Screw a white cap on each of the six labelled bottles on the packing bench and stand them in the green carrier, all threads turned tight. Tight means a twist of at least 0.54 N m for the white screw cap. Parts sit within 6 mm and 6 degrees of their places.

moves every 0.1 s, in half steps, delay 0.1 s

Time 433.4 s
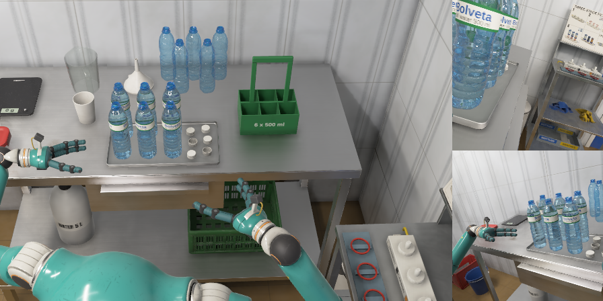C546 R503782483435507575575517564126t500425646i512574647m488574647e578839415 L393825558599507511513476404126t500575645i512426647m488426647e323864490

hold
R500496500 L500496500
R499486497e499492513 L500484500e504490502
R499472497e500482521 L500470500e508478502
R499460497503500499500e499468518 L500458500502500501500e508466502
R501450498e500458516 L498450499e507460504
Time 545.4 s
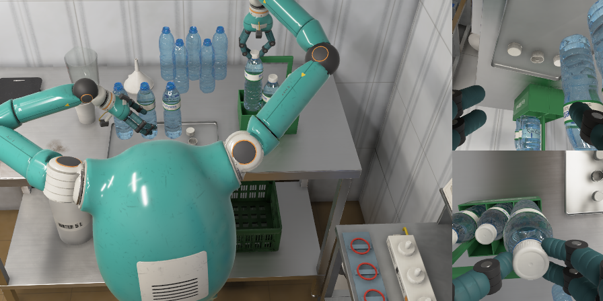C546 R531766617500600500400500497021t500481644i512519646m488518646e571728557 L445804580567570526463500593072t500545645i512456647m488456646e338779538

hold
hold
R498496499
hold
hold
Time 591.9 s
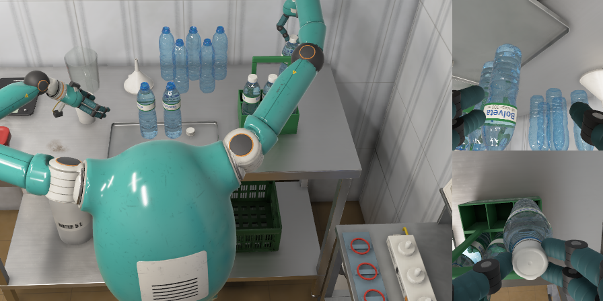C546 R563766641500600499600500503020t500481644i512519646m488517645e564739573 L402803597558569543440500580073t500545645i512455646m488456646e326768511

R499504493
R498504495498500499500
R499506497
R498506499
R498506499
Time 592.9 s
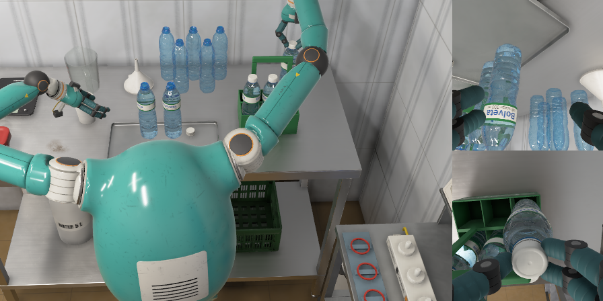C546 R563771639503600497600498504020t500481644i512519646m488517645e567741572 L402803597558569543440500580073t500545645i512455646m488456646e326768511

hold
hold
hold
hold
hold
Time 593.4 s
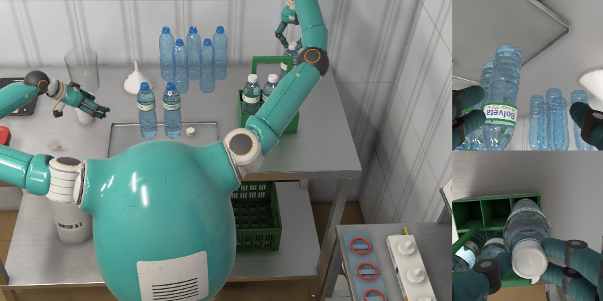C546 R563772639502600497600498503020t500481644i512519646m488517645e568741571 L402803597558569543440500580073t500545645i512455646m488456646e326768511

hold
R499514497
R499534497501500498500
R500556496
R501568494503500499500e532518479
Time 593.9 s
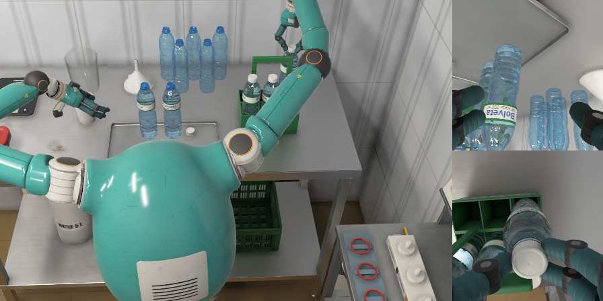C546 R562776639503600498600497504020t500481644i512519646m488517645e570743570 L402803597558569543440500580073t500545645i512455646m488456646e326768511

R501564494504500500500e530516478
R501546494e522512480
R500530496
R499518497
hold
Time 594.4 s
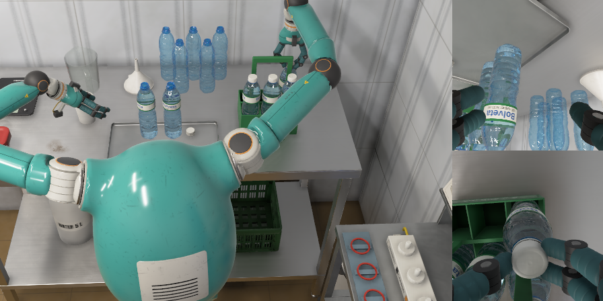C546 R563791638503600500600497504020t500481644i512519646m488517645e577747566 L402803597558569543440500580073t500545645i512455646m488456646e326768511

R501504498
hold
hold
R500498500500500500500
hold
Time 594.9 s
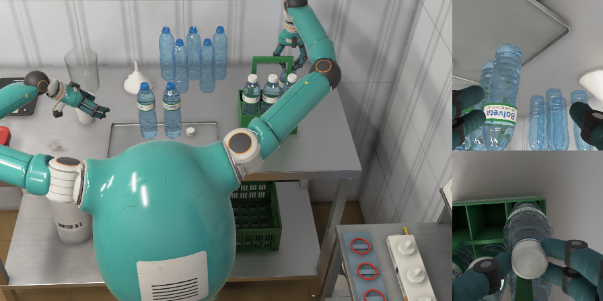C546 R563792638503600500600497504020t500481644i512519646m488517645e577747566 L402804597558569543440500580073t500545645i512455646m488456646e326768511

R500498500
hold
hold
hold
hold
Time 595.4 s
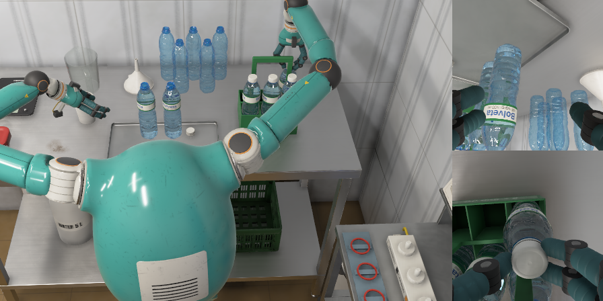C546 R563792638503600500600497504020t500481644i512519646m488517645e577747566 L402803597558569543440500580073t500545645i512455646m488456646e326768511

hold
hold
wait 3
R500500500t500528486i500474488m500476488 L516500500
R501506498t500511496i500489496m500490496 L535498499
Rt500499500i500501500m500501500 L560498499
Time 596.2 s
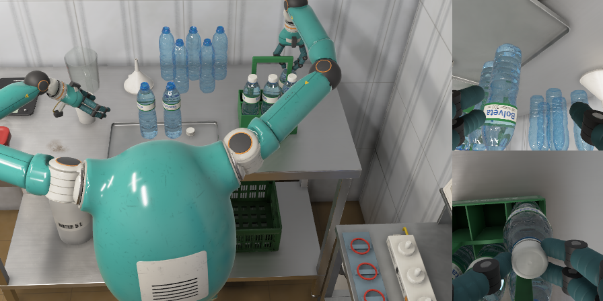C546 R563792638503600500600497504020t500481644i512519646m488517645e577747566 L404803597558569543440500580073t500545645i512455646m488456646e326768512

Rt500498500i500502500m500502500 L580500500502498501500
Rt500498500i500503500m500503500 L587504507
R502502501t500497500i500503500m500503500 L583510516501498498500
R502486501 L561512518
R499464502i500502500 L537510516
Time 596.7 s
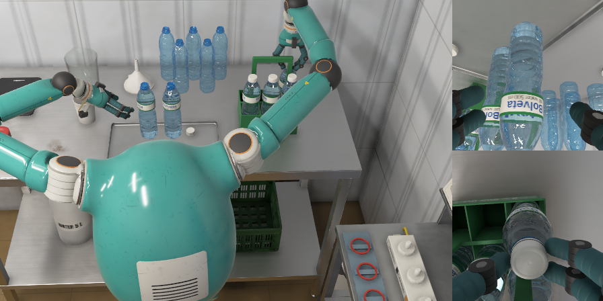C546 R563792638503600500600497504028t500477644i512523646m488521645e577747566 L424805599558569544440500580073t500545645i512455646m488456646e331771528

R498446504m500503500 L516506509
R495440504t500498501i500502501m500503501
R484450505m500503501
R465468506t500498501m500503501
R443488505t500498501
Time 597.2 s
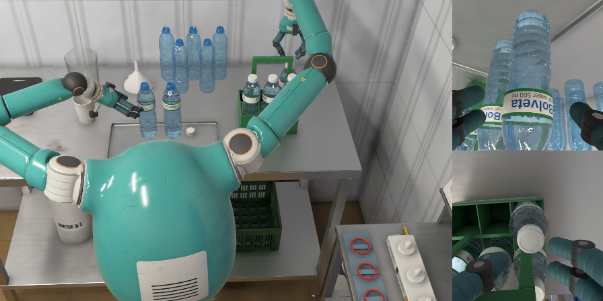C546 R561780639503600500600497504034t500474645i512526647m488524646e573744568 L429806601558569544439500580073t500545645i512455646m488456646e334773533

R423498503
R407502504t500499500
R398504503e466490525
R393506503e460484524
R394506499e458490527
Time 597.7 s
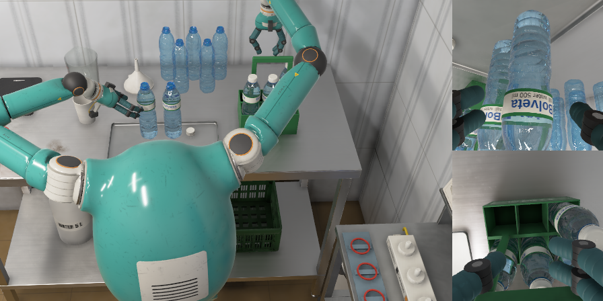C546 R540779640503600500600497504037t500473646i512526647m488526646e566742574 L429806601558569544439500580073t500545645i512455646m488456646e334773533

R396508486e466494520
R405514469499500502500e478492511
R419518444
R434522425499498502500 L501500498
R441522415
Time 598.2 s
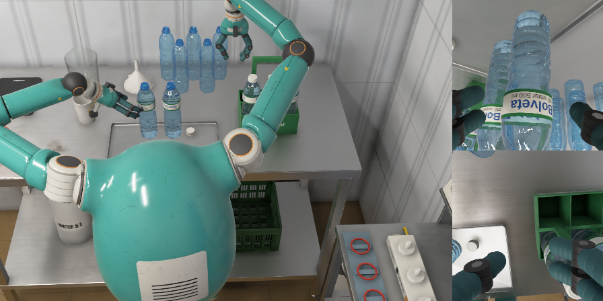C546 R513782633504600500600496504037t500473645i512526647m488526646e559739577 L429806601558569544439500580073t500545645i512455646m488456646e334773533

R444524415499498502500
R444526415499498502500
R446526416499498502500
R445524413498496504500
R445526413e494490499
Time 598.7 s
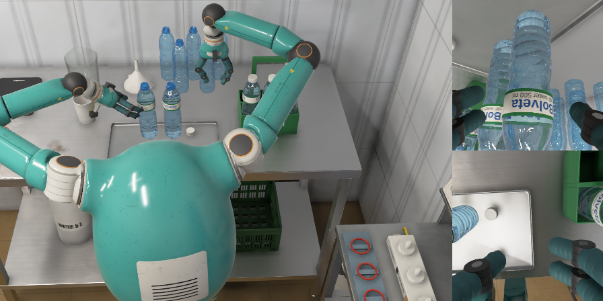C546 R497789610503600500600497506037t500473645i512526647m488526646e562738575 L429806601558569544439500580073t500545645i512455646m488456646e334773533

R448534417499498502500e483484502
R450544420499498502500e478494511
R455560432e476504519
R464576446
R477594462
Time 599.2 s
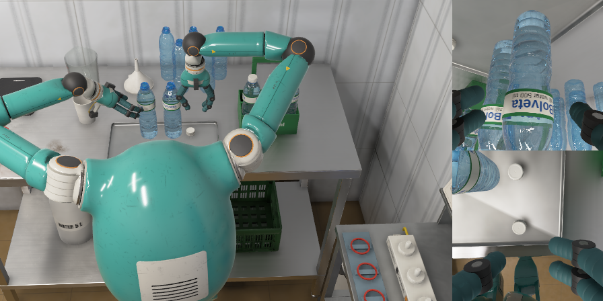C546 R484800587501600501600499508037t500473645i512526647m488526646e557736577 L429806601558569544439500580073t500545645i512455646m488456646e334772533

R486600479499498502500
R493598492e485536528
R498590499
R500568500
R500544500
